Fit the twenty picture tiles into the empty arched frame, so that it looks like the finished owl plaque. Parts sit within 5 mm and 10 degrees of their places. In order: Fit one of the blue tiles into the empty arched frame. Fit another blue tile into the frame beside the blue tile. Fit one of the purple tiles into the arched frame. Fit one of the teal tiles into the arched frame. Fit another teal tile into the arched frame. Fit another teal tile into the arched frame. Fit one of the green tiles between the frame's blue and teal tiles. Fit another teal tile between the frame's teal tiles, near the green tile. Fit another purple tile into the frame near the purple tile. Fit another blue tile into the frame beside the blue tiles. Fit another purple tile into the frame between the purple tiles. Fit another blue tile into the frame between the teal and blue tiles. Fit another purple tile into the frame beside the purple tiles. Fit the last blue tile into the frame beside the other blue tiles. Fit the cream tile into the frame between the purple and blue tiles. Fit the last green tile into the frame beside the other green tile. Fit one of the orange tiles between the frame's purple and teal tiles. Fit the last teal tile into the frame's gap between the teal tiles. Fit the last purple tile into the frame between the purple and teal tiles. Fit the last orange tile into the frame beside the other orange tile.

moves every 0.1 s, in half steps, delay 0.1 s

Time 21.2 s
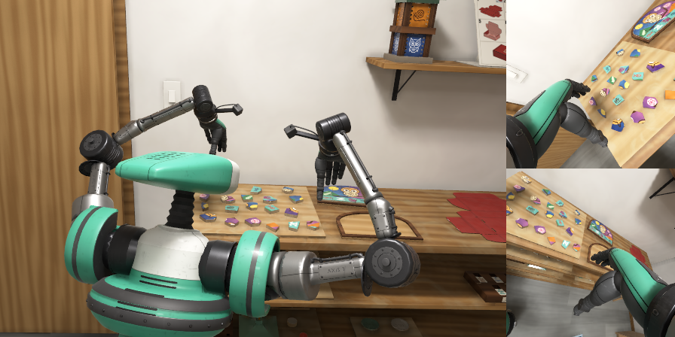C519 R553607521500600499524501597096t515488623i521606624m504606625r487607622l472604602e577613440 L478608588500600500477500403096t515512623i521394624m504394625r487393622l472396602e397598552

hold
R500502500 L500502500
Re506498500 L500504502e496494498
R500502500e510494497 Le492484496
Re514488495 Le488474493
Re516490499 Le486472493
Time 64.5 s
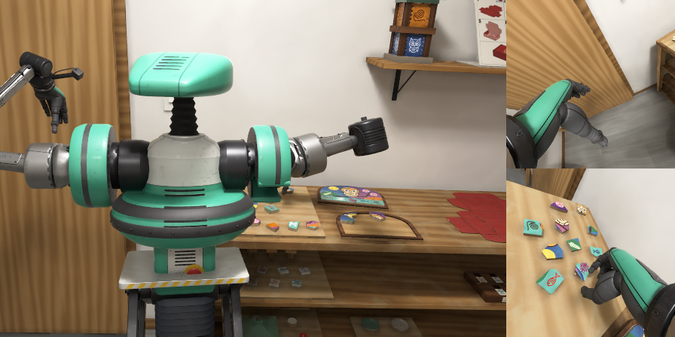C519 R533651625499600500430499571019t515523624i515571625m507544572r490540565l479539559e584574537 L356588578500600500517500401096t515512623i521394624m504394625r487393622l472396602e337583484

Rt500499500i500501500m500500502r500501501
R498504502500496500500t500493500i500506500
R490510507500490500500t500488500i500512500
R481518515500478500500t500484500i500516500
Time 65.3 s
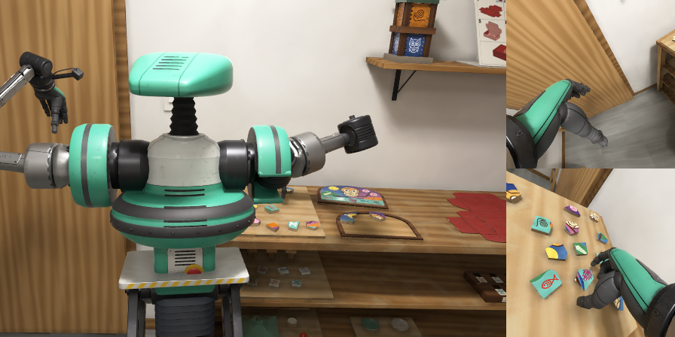C519 R527656629498600500415498552052t515501624i515593626m507544574r490540566l479539560e579575546 L356588578500600500517500401096t515512623i521394624m504394625r487393622l472396602e337583484

R494504504500492500500
R500502500
hold
hold
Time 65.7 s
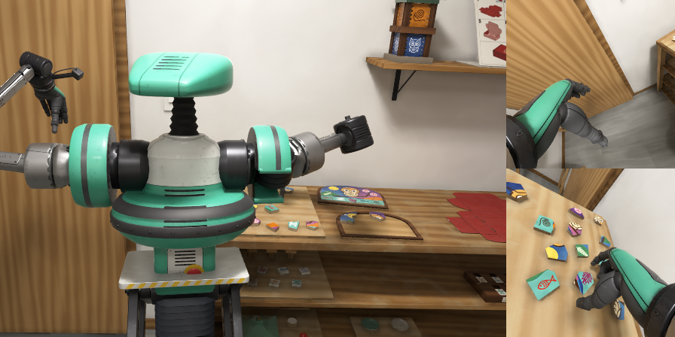C519 R525657630498600500412498548053t515500624i515593626m507544574r490540566l479539560e577576550 L356587578500600500517500401096t515512623i521394624m504394625r487393622l472396602e337583484

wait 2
R500518500t500504500i500497500
R500534498t500510500i500491500
R500530498t500512500i500489500
R500512500502500500500t500512500i500489500
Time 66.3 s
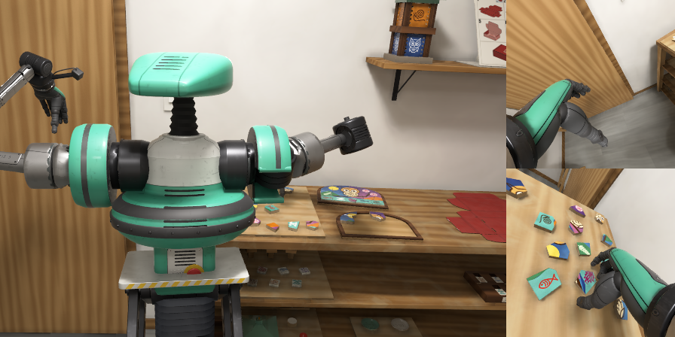C519 R525661630498600500412498548047t515504624i515589626m507544574r490540566l479539560e576578551 L356587578500600500517500401096t515512623i521394624m504394625r487393622l472396602e337583484

Rt500511500i500489500
Rt500510500i500489500
Rt500499500i500498500
R500498500t501503499i501495499m500500498r500500498l500500499
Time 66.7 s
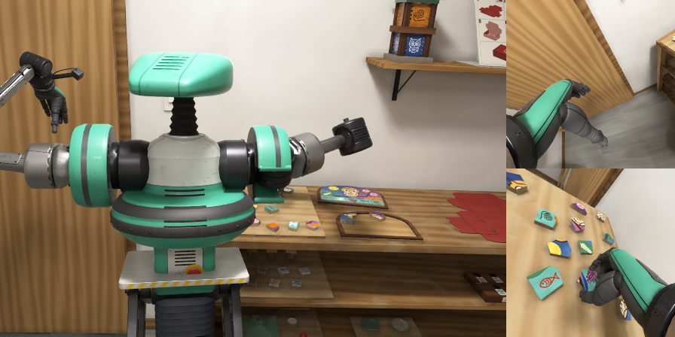C519 R525662630498600501412498548029t515516625i515577626m507544574r490540566l479539560e576578551 L356587578500600500517500401096t515512623i521394624m504394625r487393622l472396602e337583484

R500484500t501506499i501493499m500500497r500500497l501500497
R500466498500502502500t501507499m500500497
R506450496500508502500t500510499i500492499m500500497r500500497l501500497
R517444489498520500500m500500497r500500497
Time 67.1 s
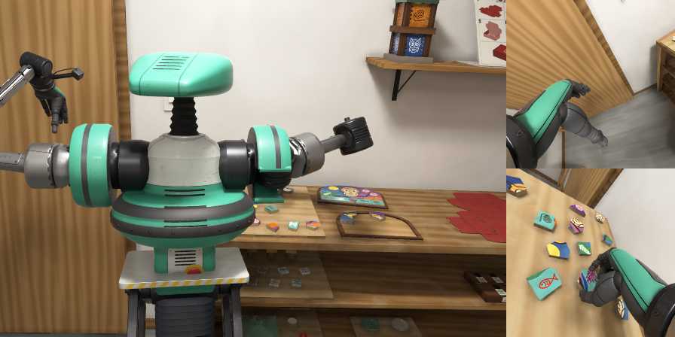C519 R525659630498600501412497548029t515516624i515576625m507544571r490540563l479539557e577577550 L356588578500600500517500401096t515512623i521394624m504394625r487393622l472396602e337583484

R541458476498542498500i500491499m500500497l500500498
R558478465498560500500i501491499m500500497r500500497l500500498
R556494463498562502500m500500497l500500498
R546498467498554502500
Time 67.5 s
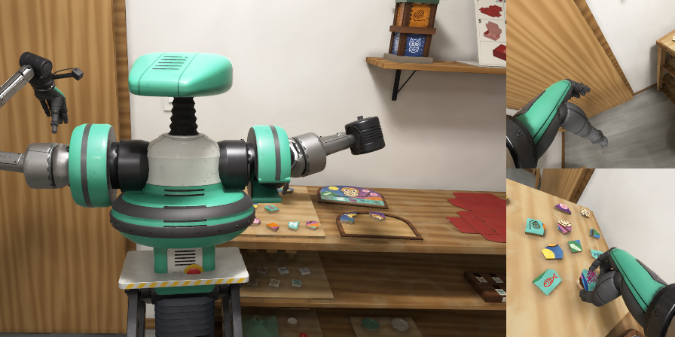C519 R533651626498600501428498570028t515517624i515576626m507544568r491540560l479539555e584575538 L356588578500600500517500401096t515512623i521394624m504394625r487393622l472396602e337583484

R540500472498546500500m500500497r499501498l500501498
R538502472498548500500e520628429
R548502469498558498500
R566500462496570498500m500501498r500501499l500501499
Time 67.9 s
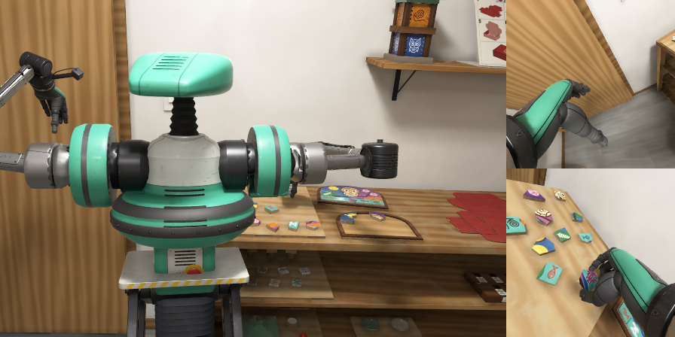C519 R542651620497600501457498590028t515517624i515576626m507544564r490541558l479540552e590591523 L356588578500600500517500401096t515512623i521394624m504394625r487393622l472396602e337583484

R576498458496578498500
R579500453496582498500
R581500451496584496500r500501499l500501499
R581502451496586496500
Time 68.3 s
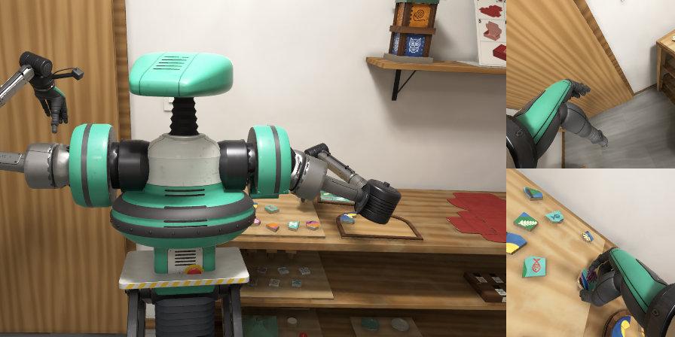C519 R555651612497600501508500600028t515517624i515576626m507545562r490542557l478541551e588612509 L356587578500600500517500401096t515512623i521394624m504394625r487393622l472396602e337583484

R581502451496586496500
R581500451496584498500e495512484
R581500451496584498500e498506492
R581502449496584496500e498504500
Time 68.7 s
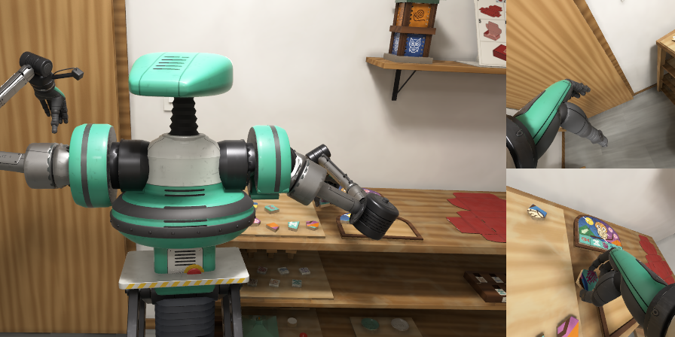C519 R572651603498600501563501578028t515517624i515576626m507545562r490542556l478542551e585618503 L356588578500600500517500401096t515512623i521394624m504394625r487393622l472396602e337583484

R581502449496586496500e498502508
R581502451496586498500e501500512
R581500451496586498500e501500516
R581500451496584496500e501500520
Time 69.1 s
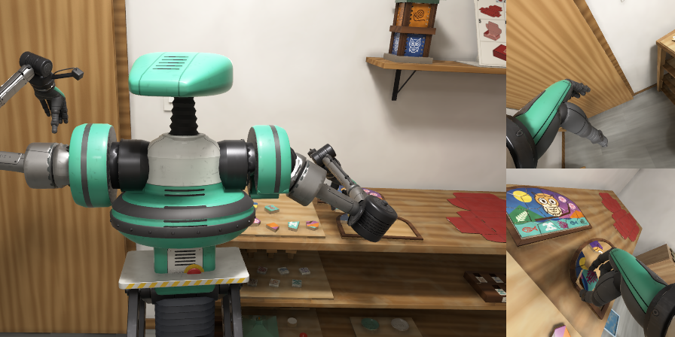C519 R587651593499600501596501529028t515517624i515576626m507545562r490542556l478542551e585619504 L356587578500600500517500401096t515512623i521394624m504394625r487393622l472396602e337582484

R581504449496584496500e511476517
R579510449496584498500e529434514
R573514452498578498500e533418510
R564518460498570498500e523434515
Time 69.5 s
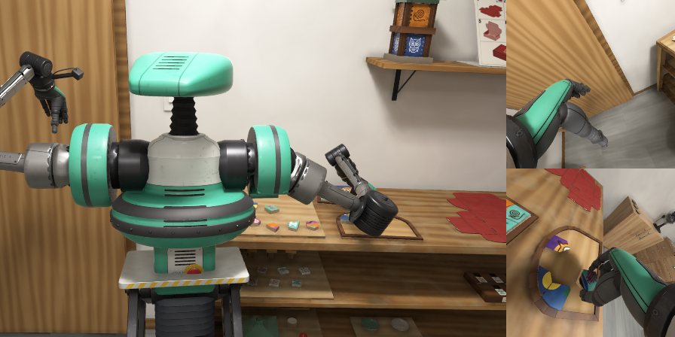C519 R604652584500600499596500470028t515517624i515576626m507545562r490542556l478542551e587614507 L356587578500600500517500401096t515512623i521394624m504394625r487393622l472396602e337582484

R546520471498552498500e513456513
R531518482498534498500e507472512
R516514491500516498500e502488506
R506508496500506500500e500496502
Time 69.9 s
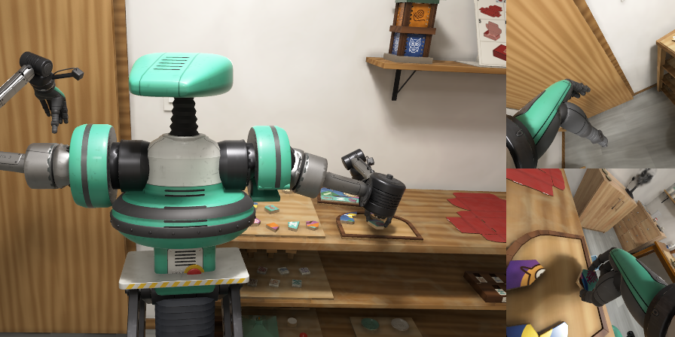C519 R614656578501600498577498437028t515517624i515576626m507545562r490542556l478542551e590604510 L356587578500600500517500401096t515512623i521394624m504394625r487393622l472396602e337583485

Re500500502
hold
R500500500
hold
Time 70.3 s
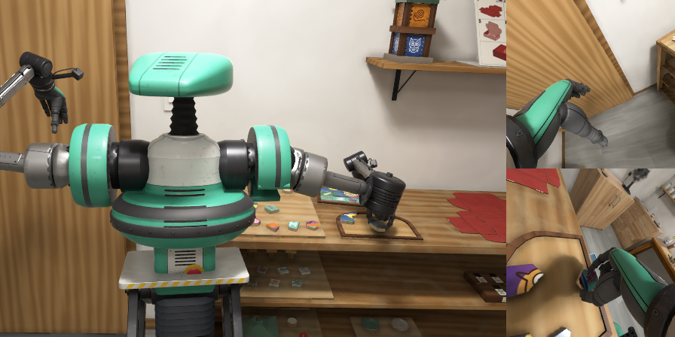C519 R614658577501600498576498435028t515517624i515576626m507545562r490542556l478542551e590604510 L356588578500600500517500401096t515512623i521394624m504394625r487393622l472396602e337583484

hold
hold
R502502504500500498500
R502504506500502496500
R502504504
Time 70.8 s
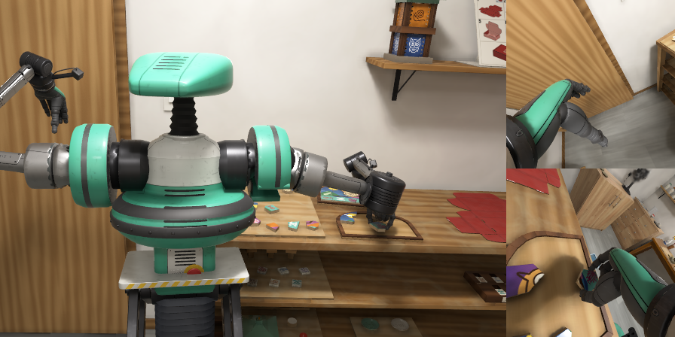C519 R615658578502600498576498435028t515517624i515576626m507545562r490542556l478542551e590604510 L356587578500600500517500401096t515512623i521394624m504394625r487393622l472396602e337583484

R500508502
R500514500
R500518500
R498514496
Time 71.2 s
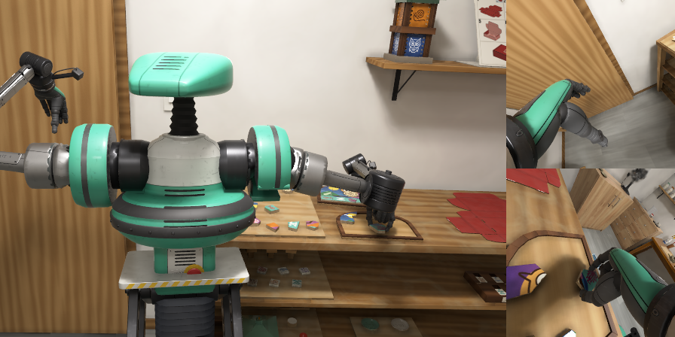C519 R615660578503600498575497434028t515517624i515576626m507545562r490542556l478542551e590603511 L356587578500600500517500401096t515512623i521394624m504394625r487393622l472396602e337583484

R498506494
hold
hold
hold
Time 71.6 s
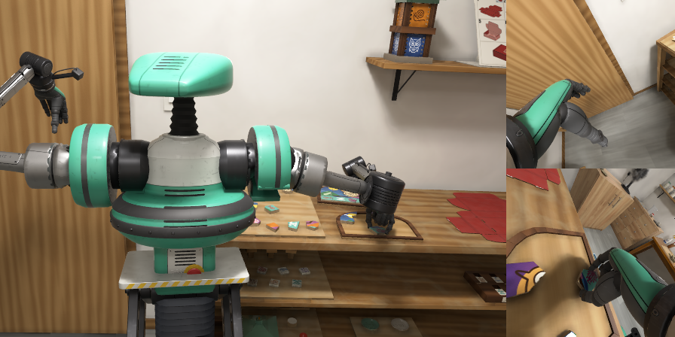C519 R615662577503600498575497434028t515517624i515576626m507545562r490542556l478542551e590604511 L356587578500600500517500401096t515512623i521394624m504394625r487393622l472396602e337583484

R500500500t501507499i501493499r500501500
R500502500t500502500i500498500r500501500
Rt500499500i500501500r500499500
Rt500499500i500501500r500499500
R500498500t500498500i500502500
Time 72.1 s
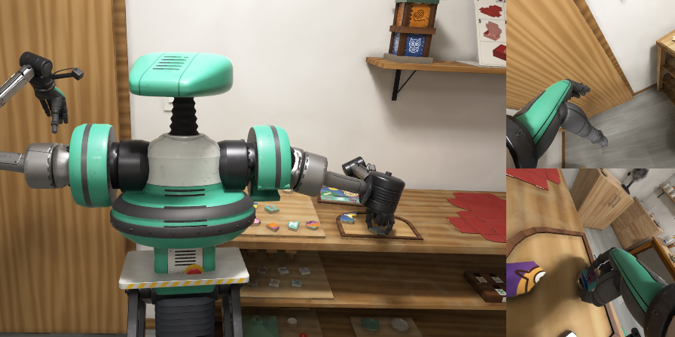C519 R615662577503600498575497434030t515516624i515577626m507545562r490543556l478542551e590604511 L356587578500600500517500401096t515512623i521394624m504394625r487393622l472396602e337583484

R500494500t500498500i500502500
R500484500t500496500i500505500m500500502r500500501l500499501
R500476500t500497500i500504500m500499506r500499502
R500472500m500498507r500499506l501498505
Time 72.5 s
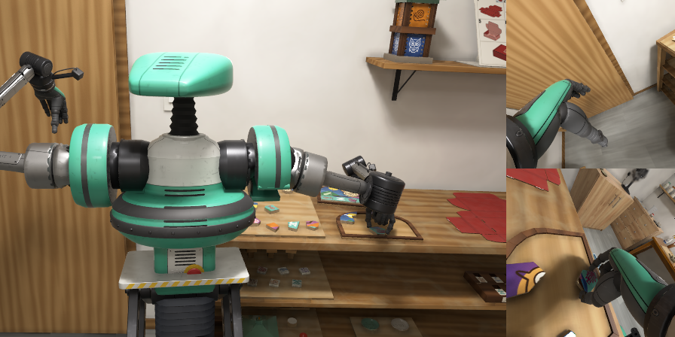C519 R615661577503600498575497434034t515513624i515580626m507545563r490542556l478542551e590604511 L356587578500600500517500401096t515512623i521394624m504394625r487393622l472396602e337583484

R500476500m500499507r500499505l501499504
R500484498m500500506l501499506
R500492500r500500502
R500496500r500500502l500499503
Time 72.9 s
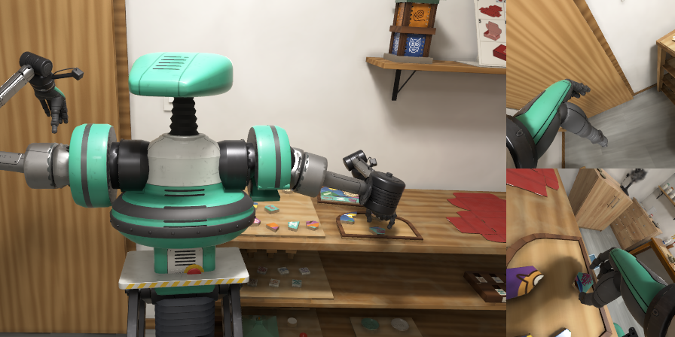C519 R615656577503600498575497434036t515511624i515582626m507543571r490541562l479540556e590604510 L356587578500600500517500401096t515512623i521394624m504394625r487393622l472396602e337583484

Rr500500502
Rm500500501r500500502l500500501
Rr500500502
R498498500500498500500t500497500i500503500
R494492502500490500500t500493500i500507500
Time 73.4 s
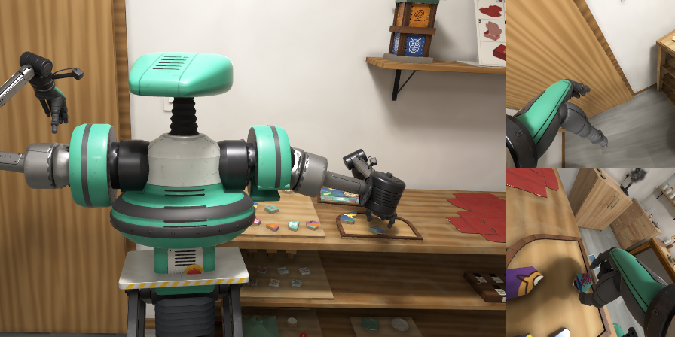C519 R615656577503600498575497434036t515511624i515582626m507543574r490541565l478539559e590604510 L356587578500600500517500401096t515512623i521394624m504394625r487393622l472396602e337583484

R486486505498480502500
R469480510498456502500e501502476
R453476517498434502500
R443480521498420502500
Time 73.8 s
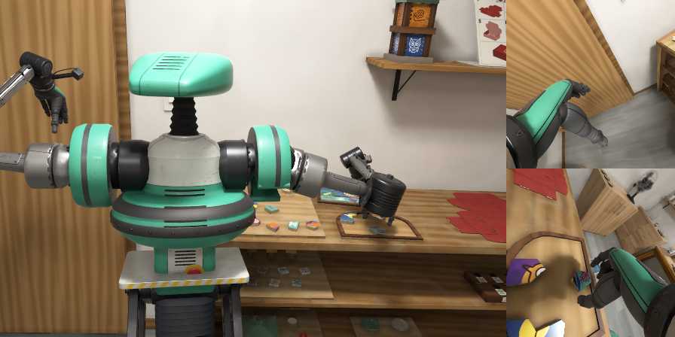C519 R612653578502600498585497447046t515505624i515589626m507543574r490541566l479539559e590604508 L356588578500600500517500401096t515512623i521394624m504394625r487393622l472396602e337583484

R441488523500414502500
R441498521500412502500e491514448
R441500521500412502500e491508448
R439500521498414504500
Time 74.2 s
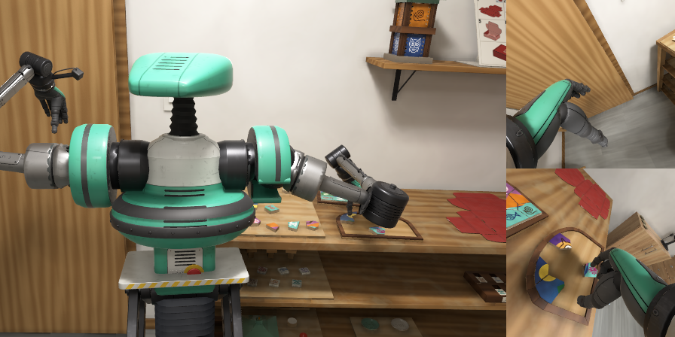C519 R600651583502600498600498503047t515505624i515589626m507543574r490541566l479539559e589607498 L356587578500600500517500401096t515512623i521394624m504394625r487393622l472396602e337583485

R439500521498414504500
R439498523500412504500
R439500523500412504500e484524463
R441500521500414504500e484524473
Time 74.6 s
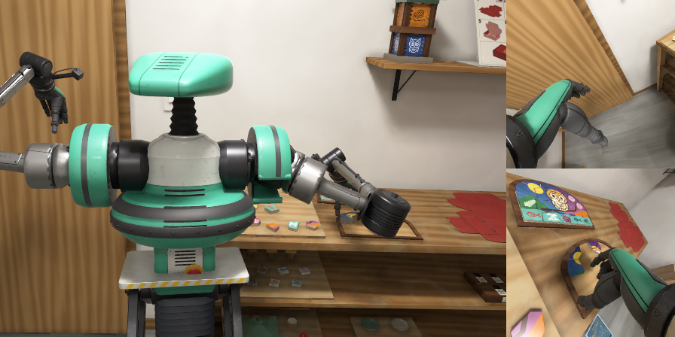C519 R587651587501600497579501561047t515505624i515589626m507543574r490541566l479539559e587609490 L356588578500600500517500401096t515512623i521394624m504394625r487393622l472396602e337583484

R439500521500414504500e491512484
R439500523502412504500e500494494
R441502523502412504500
R441500523500414504500
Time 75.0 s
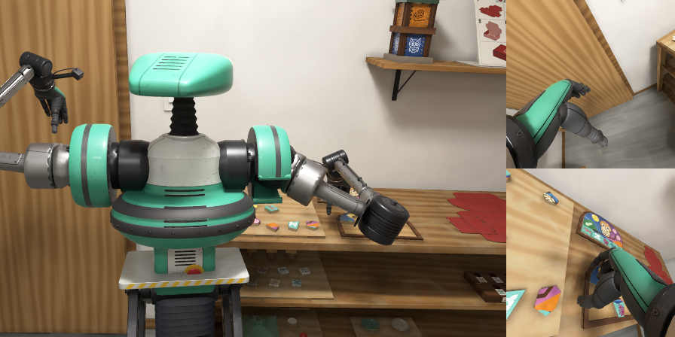C519 R575651592501600498529502596047t515505624i515589626m507543574r490541566l479539559e586611486 L356587578500600500517500401096t515512623i521394624m504394625r487393622l472396602e337583484

R441500523500414504500
R439500525500412504500
R441500525500412504500
R439500523500412504500
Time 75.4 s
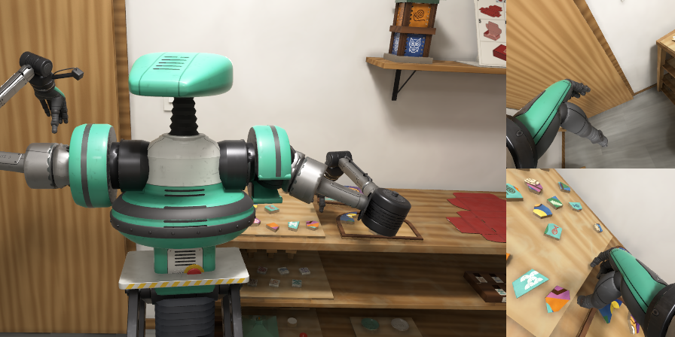C519 R562651596501600498468502595047t515505624i515589626m507543574r490541566l479539559e588608492 L356587578500600500517500401096t515512623i521394624m504394625r487393622l472396602e337583484

R439500523500412504500
R441500523500412504500
R441500523500414504500
R441500523500414504500
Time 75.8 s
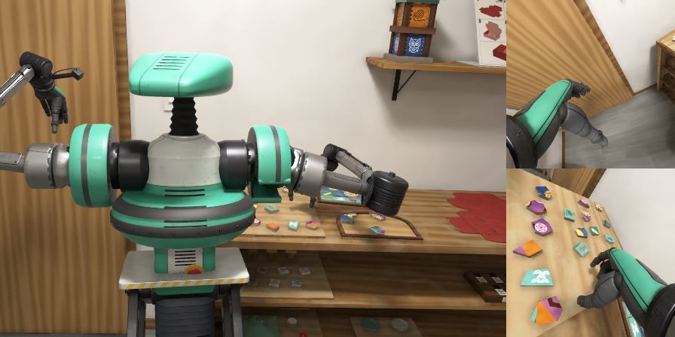C519 R550651601500600499418501558047t515505624i515589626m507543574r490541566l479539559e591601509 L356587578500600500517500401096t515512623i521394624m504394625r487393622l472396602e337583484

R443500523500414502500e477386625
R445502523502412502500e455398629 Le500504504
R443508523502414502500e439428626
R443512523502420504500e432458614
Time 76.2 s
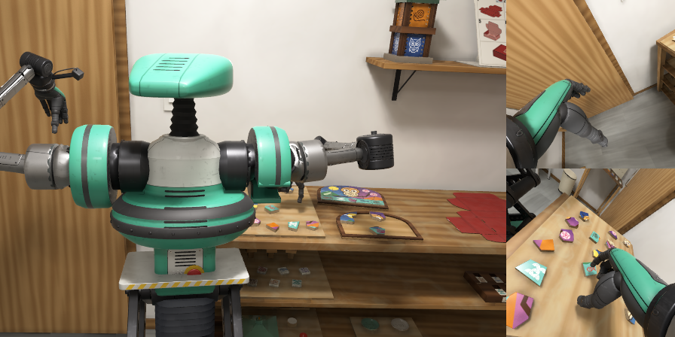C519 R538651605499600498400499500047t515505624i515589626m507543574r490541566l479539559e587580534 L356588578500600500517500401096t515512623i521394624m504394625r487393622l472396602e337583485

R449518519502428502500e433482596 Le500496498
R463522512502446502500e446494567
R476520507500466502500e464504540
R490514503500484500500e483506519
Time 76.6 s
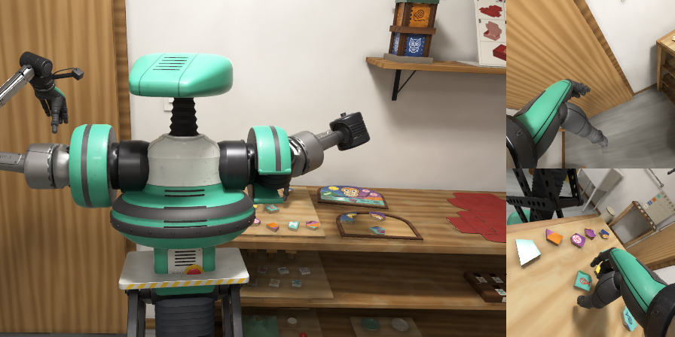C519 R527655609498600499412498452047t515505624i515589626m507543574r490541566l479539559e573575554 L356587578500600500517500401096t515512623i521394624m504394625r487393622l472396602e337583485

R498510500e494504506
Re498500502
hold
hold
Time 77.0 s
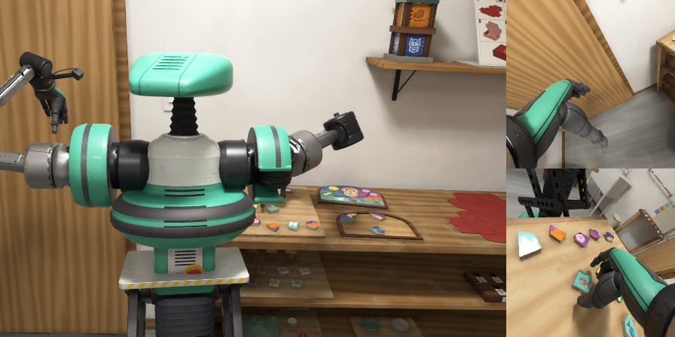C519 R526657610498600498416497446047t515505624i515589626m507543574r490541566l479539559e571575556 L356588578500600500517500401096t515512623i521394624m504394625r487393622l472396602e337582484

hold
hold
R500516502t501504500i500499500
R498532502502498502500t501509500i500493500
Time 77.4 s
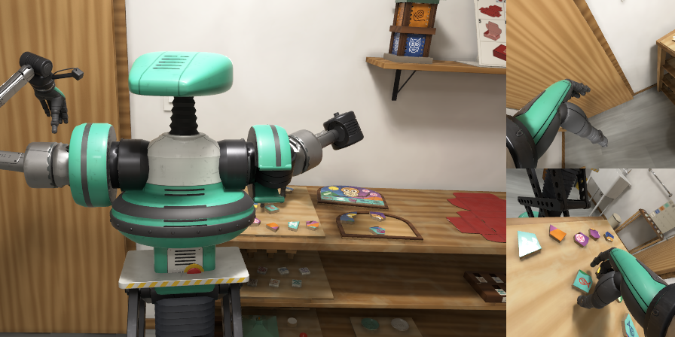C519 R526657610498600498416497446047t515505624i515589626m507543574r490541566l479539559e571575556 L356588578500600500517500401096t515512623i521394624m504394625r487393622l472396602e337582484

R498528500t500513500i500490500
R500512500t500511500i500490500
R500502500t500510500i500489500
Rt500509500i500488500
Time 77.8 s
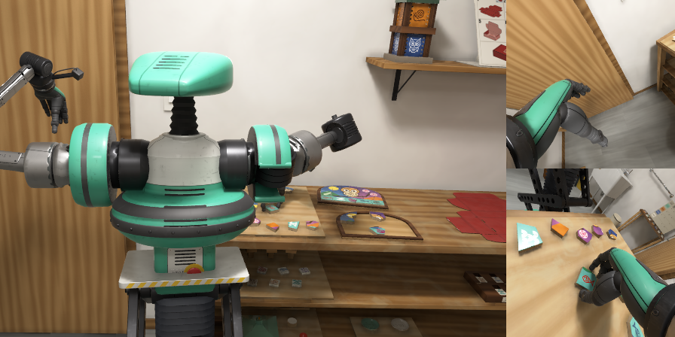C519 R526662610497600499417497445028t515517624i515578626m507543574r490541566l479539559e570577558 L356588578500600500517500401096t515512623i521394624m504394625r487393622l472396602e337582484

Rt500508500i500494500
R500496500t500499500i500497499
R500484500t501503499i501493498m500500498r500500499l500500499
R502468498500502500500t501506498i501490498m500500497r500500497l501500497
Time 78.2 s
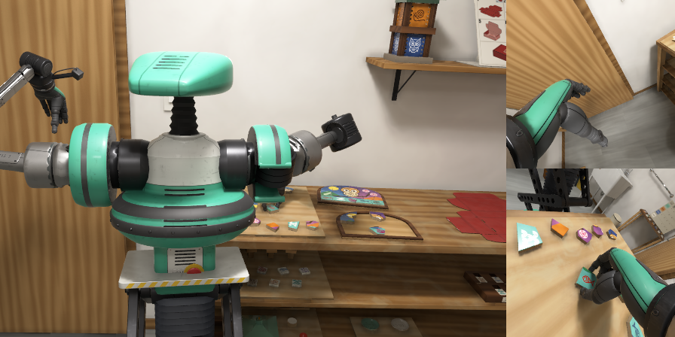C519 R526662610497600499417497445023t515520625i515573626m507543574r490541566l479539559e570577558 L356588578500600500517500401096t515512623i521394624m504394625r487393622l472396602e337582484

R508452494500508500500t501508498i501493498m500500497
R521446489500520500500t501510498i501492499m500500497r500500497l501501497
R545458475498542500500t500510499m500500497r500500497l501500498
R570478464498564498500t500509499i501491499m500500497l500500498
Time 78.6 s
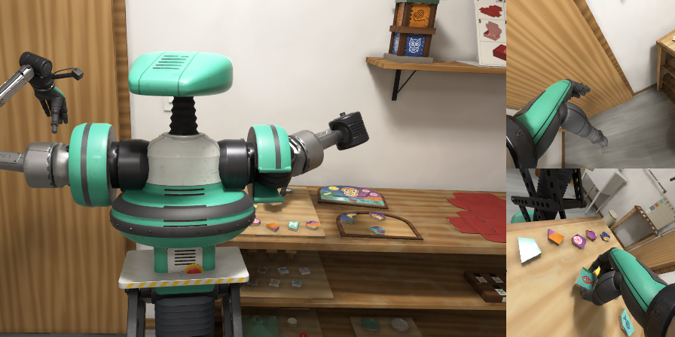C519 R529652608497600500412498453022t515520624i515572625m507544570r490541562l479540556e574575553 L356588578500600500517500401096t515512623i521394624m504394625r487393622l472396602e337582484

R584494455498576500500m500500497r500500497l500500498
R585500453500580500500
R583500451500582500500m500500497r499501497l500501498
R583500453498584500500
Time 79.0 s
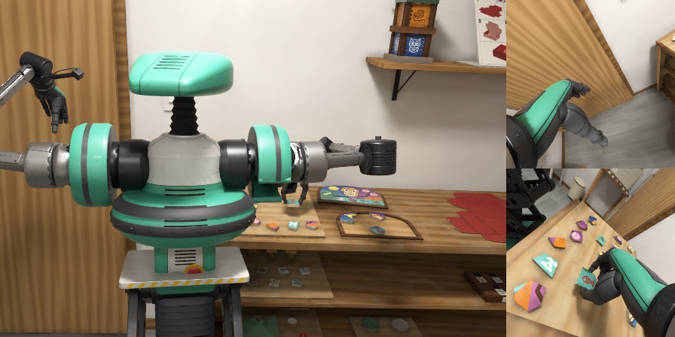C519 R546651600498600500400498505022t515521624i515572626m507544567r491540559l479540554e589585527 L357587578500600500517500401096t515512623i521394624m504394625r487393622l472396602e337582484

R587500453498586500500m500500497l500501498e488610360
R589500453498586498500e477574373
R591500451498584498500m500501498r500501499l500501499e469552384
R591498451500584498500e464536394
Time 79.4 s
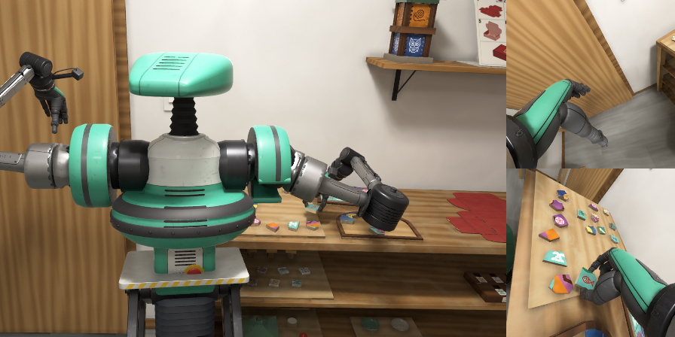C519 R563651591498600501421498561022t515521624i515572626m507544564r490541557l478541552e589608498 L356588578500600500517500401096t515512623i521394624m504394625r487393622l472396602e337582484

R591504451500584500500
R589508453500582500500m500501500r500501499
R584514455500576500500e456528434
R572520460500568498500e455536452
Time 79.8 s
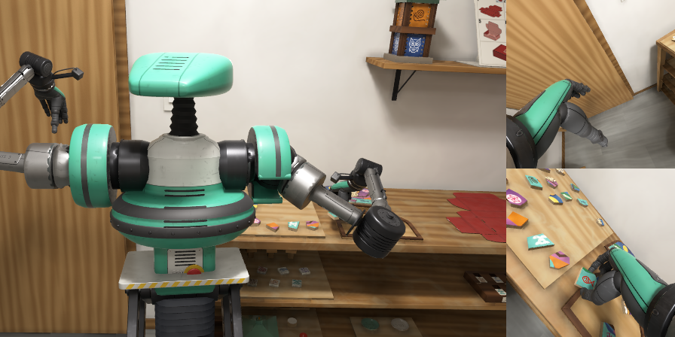C519 R581652581499600502468497595023t515521624i515572626m507545563r490542556l478542551e581615478 L356587578500600500517500401096t515512623i521394624m504394625r487393622l472396602e337583484

R552522471498550500500e466530470
R535520482498532500500
R520514491500516498500
R508510498500506498500
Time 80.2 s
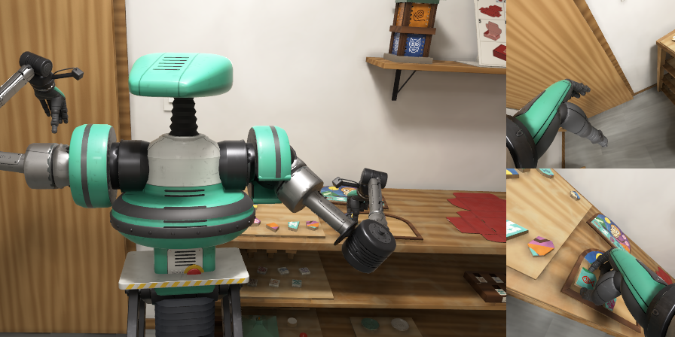C519 R591656576499600502500498600023t515521624i515572626m507545563r490543556l478542551e574621470 L356587578500600500517500401096t515512623i521394624m504394625r487393622l472396602e337583485

R500504500
hold
hold
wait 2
R500504500498500496500
